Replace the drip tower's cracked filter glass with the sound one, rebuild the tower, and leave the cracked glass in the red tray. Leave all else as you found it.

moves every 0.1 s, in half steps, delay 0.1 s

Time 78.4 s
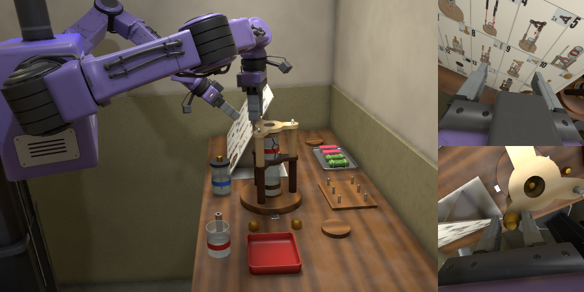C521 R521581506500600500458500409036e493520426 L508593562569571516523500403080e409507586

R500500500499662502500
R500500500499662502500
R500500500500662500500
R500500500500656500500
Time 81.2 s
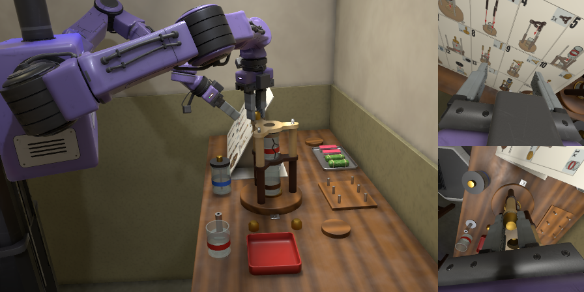C521 R521581506500600500578500562023e492517427 L508593562569571516523500403080e409507586

R499498502500338500500
R499498502500338500500
R499498502500338500500
R499498502500344500500
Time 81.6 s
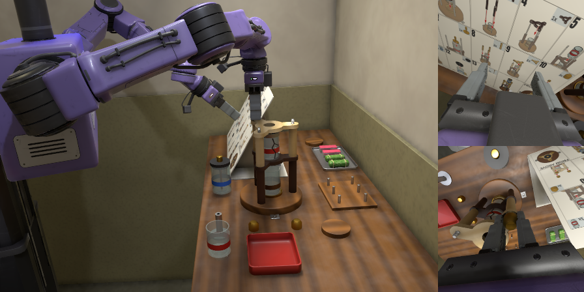C521 R521581506500600500503500600023e492516427 L508593562569571516523500403080e409507586

R500498500500384500500
hold
hold
hold
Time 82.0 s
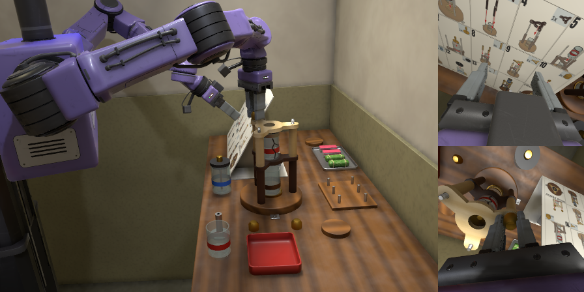C521 R521581506500600500447500585023e492516427 L508593562569571516523500403080e409507586

hold
hold
R500498500500548500513
R500498500500598500500
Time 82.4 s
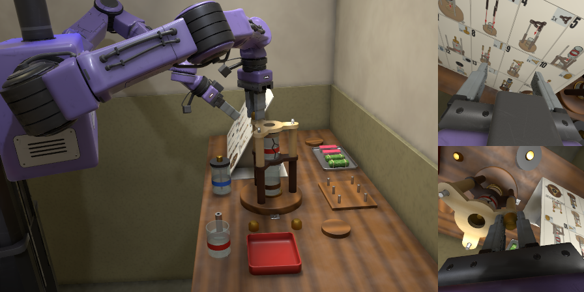C521 R521581506500600500446500584023e492516427 L508593562569571516523500403080e409507586

R500498500500638500500
R500500500500656500500
R500500500500662500500
R500500500500664500500
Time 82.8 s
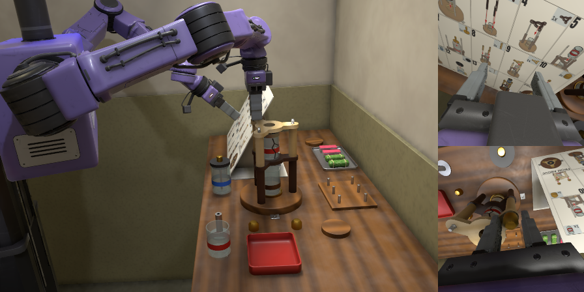C521 R521580506500600500512500599036e492516427 L508593562569571516523500403080e409507586

R498500499500664500500
R498502499500666500500
R498502499500666500500
R500500500500666500500
